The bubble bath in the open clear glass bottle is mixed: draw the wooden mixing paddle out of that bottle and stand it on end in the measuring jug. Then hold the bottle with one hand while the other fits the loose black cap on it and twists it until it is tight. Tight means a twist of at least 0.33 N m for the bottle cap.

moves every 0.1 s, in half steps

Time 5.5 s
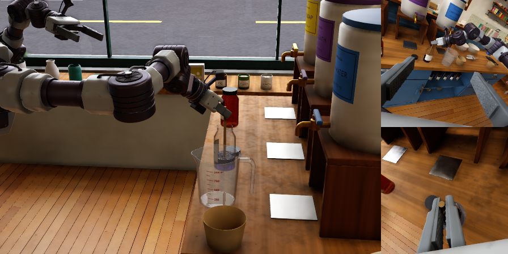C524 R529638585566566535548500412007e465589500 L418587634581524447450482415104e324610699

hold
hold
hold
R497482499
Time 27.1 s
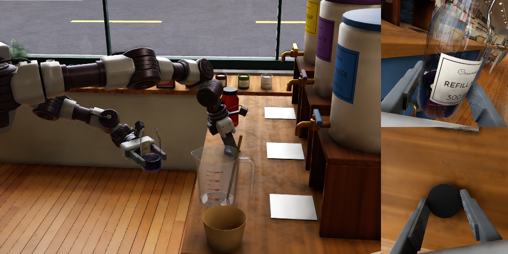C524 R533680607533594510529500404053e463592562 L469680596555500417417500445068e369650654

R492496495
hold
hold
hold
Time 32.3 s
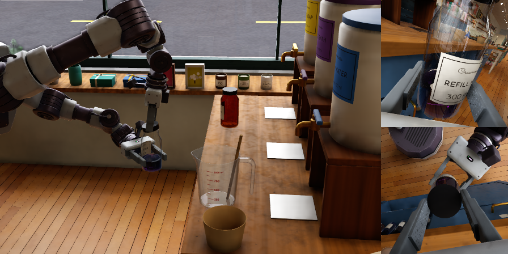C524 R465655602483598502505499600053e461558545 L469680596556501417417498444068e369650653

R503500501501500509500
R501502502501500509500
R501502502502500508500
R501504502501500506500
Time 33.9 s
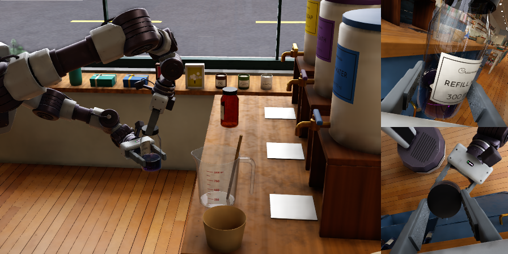C524 R464657602466594505513500599053e463563546 L469680596555500417417499445067e369650654

R497498502500562500500
R498498501500584500500
R499498503503594501500 L496496498
R499498503503596501500e508526428
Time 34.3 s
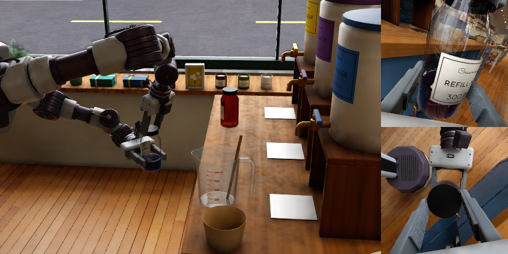C524 R464658602475594523568500573053e466569530 L469680596555501417417500445068e369650654

R499498505503598501500
R499498505502596499500
R500498504502594499500
R502500503502596499500
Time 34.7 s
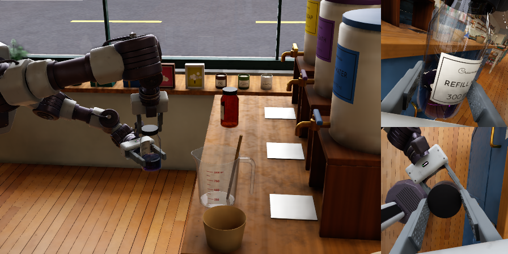C524 R464657603493594533598500520053e467572520 L469680596555500417417501445068e369650654

R504500502502596499500e500496516
R503500501502596499500
R502500499501596497500
R500500500499596498500
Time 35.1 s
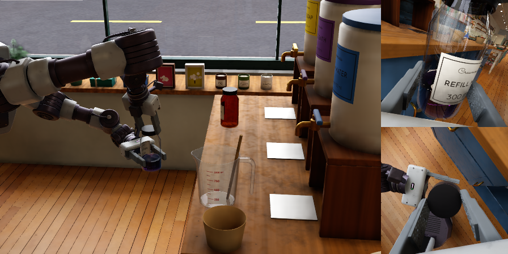C524 R465658603519594529582501443053e467571526 L469680596555499417417500445068e369650653

R500500500499596498500e489472592
R500500500500596500500e477456602
R499500498500598500500e465446606
R498500497500596500500e463458599
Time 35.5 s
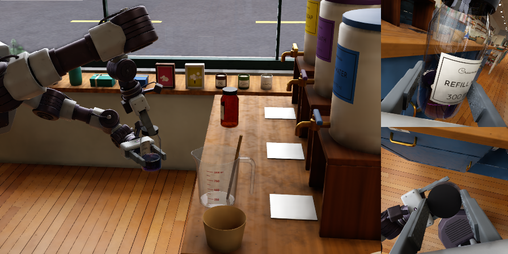C524 R466658603532594512534501406053e462562546 L468680596555499417417499445068e369650653

R497500495500598500500e460470593
R498500497500596500500e465484579
R498498497500598500500e462486573
R496498498500598500500
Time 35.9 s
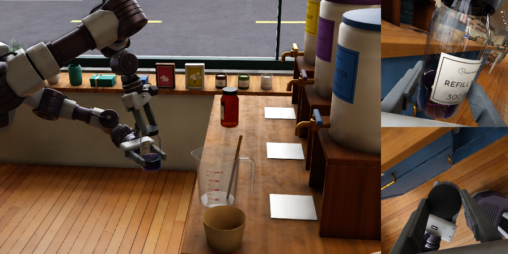C524 R466658602530594485455500411053e454556563 L469680596555499417417499445067e369650653

R495500496502596499500e477506551
R495500496502596499500e480508544
R495498499502596499500e483510538
R495500499502592499500e491518528
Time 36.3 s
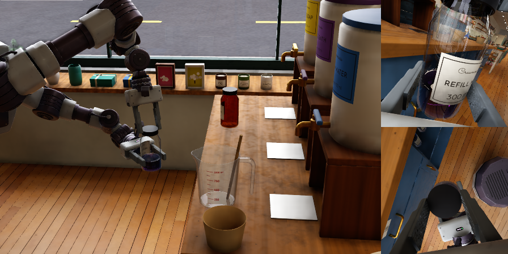C524 R465658601512594468408499462053e450557572 L468680596555500417417500445067e369650653

R496500500502576499500
R496500500502558499500
R497500499502544499500e500510507
R498498501501534497500
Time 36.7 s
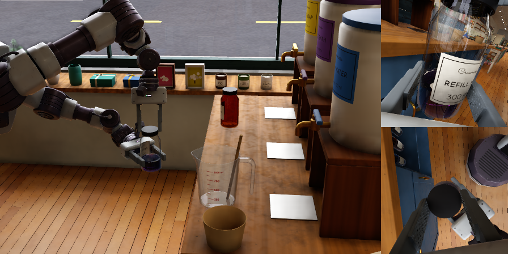C524 R465658601499594466400498499053e450560574 L468680596554500416416499446068e370650654

R498496501502520496500
R498498501e499500503
hold
hold
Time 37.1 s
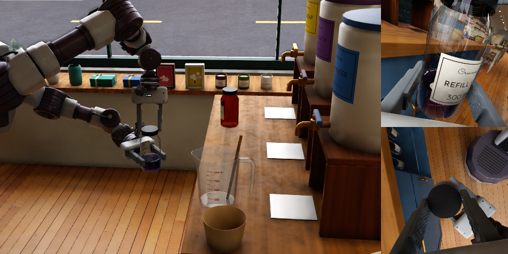C524 R464658601498594466400499504053e450559574 L468680596554500416416499446068e370649653

L497498499500500500500
hold
hold
hold
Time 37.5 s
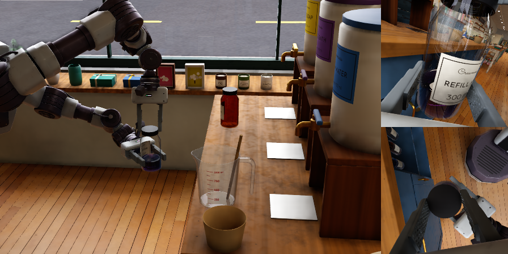C524 R464658601497594467400499505053e450559574 L468680596553500415415499447068e371649653

L497496499500498500533
hold
hold
L496500500
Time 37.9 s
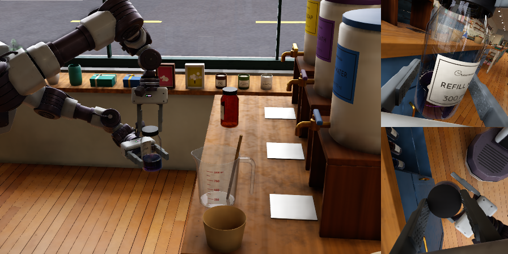C524 R465658601498594467400500506053e450560574 L468680596554500416416499446088e370649653

hold
hold
hold
hold
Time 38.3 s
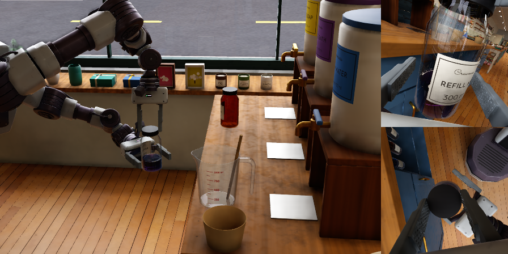C524 R465658601498594467400500505053e450559574 L468680596554500416416499446101e370649653

hold
L492498510502496499500
L484496521
R499494498 L471496541
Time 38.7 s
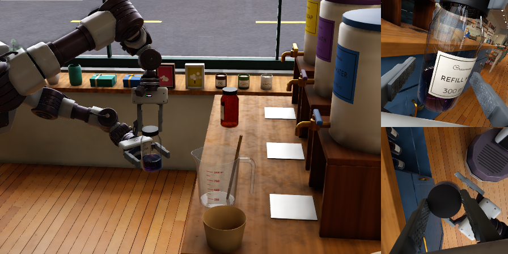C524 R465658601498594467400500505053e450559574 L466680599555500417417500445101e367650655

R502492496500498500500 L457498558
R518482492500492500500 L451498566
R536470486500484500500 L451498566
R552456478499478498500 L459498552
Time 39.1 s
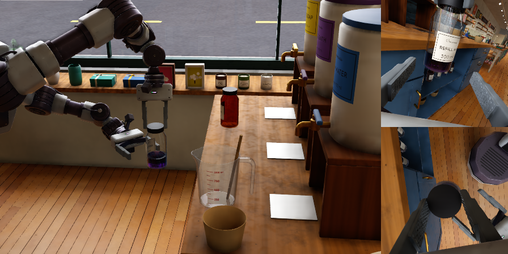C524 R471654599501594467400499497053e450557572 L457680613556500417417500444101e358650665

R565448473499474498500 L472498535
R572444472499470498500 L486496515
R576444471499470498500 L495498503
R578454470499468498500
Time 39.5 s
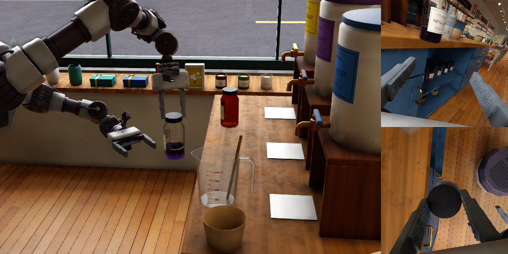C524 R485644594507594467402500478053e448551570 L455680617555500417417500445101e355649668

R579466469499468498500
R586480468499466498500
R592492467502464499500
R592500467502462499500
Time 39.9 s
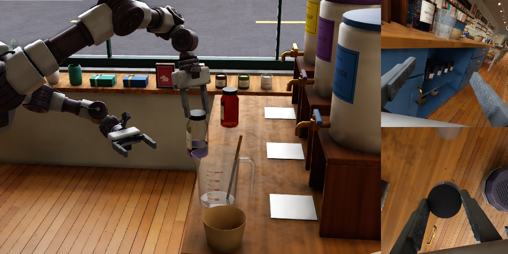C524 R506640587516595471413500451053e452554566 L455680617555500417417500445101e355649668

R591504465499462498500
R576512471498468497500
R555520479501476497500
R531526489501486497500 L496496500
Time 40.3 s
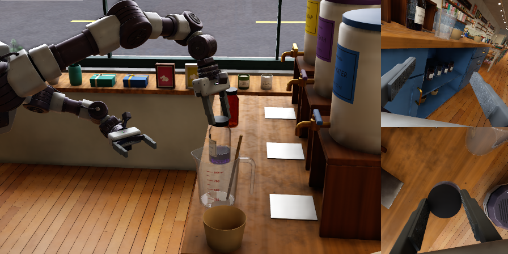C524 R521644581522594475425500434053e457562563 L455680617555500417417500445101e355649668

R509528495499494498500
R497522502
R494512501
hold
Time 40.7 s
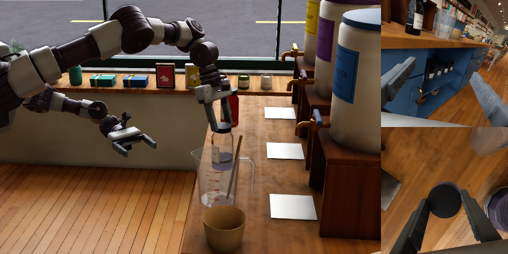C524 R522648582523594475426500433053e458565563 L455680617555500417417500445101e355649668

hold
hold
hold
R494498497 L496498500
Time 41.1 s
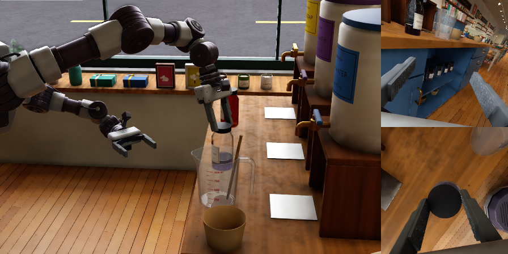C524 R522648582523594475426500433053e458565563 L455680617555500417417500445101e355649668

hold
hold
hold
R495500496501500502525
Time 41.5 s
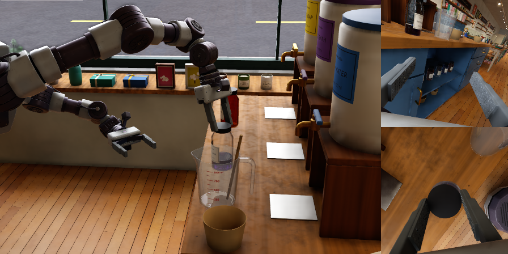C524 R522648582523594475426501433053e458565562 L454680617555500417417500445101e355649668

hold
R494500497500500500500
hold
hold
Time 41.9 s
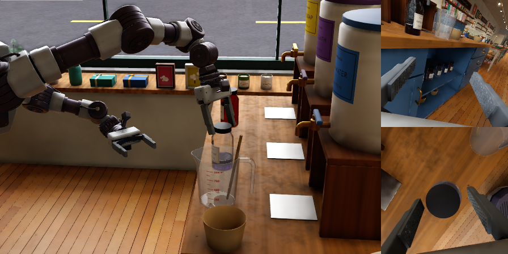C524 R522648581523594475426500433078e459565562 L454680617555500417417500445101e355649668

hold
R496494498
R496482498
R494468497499498498500
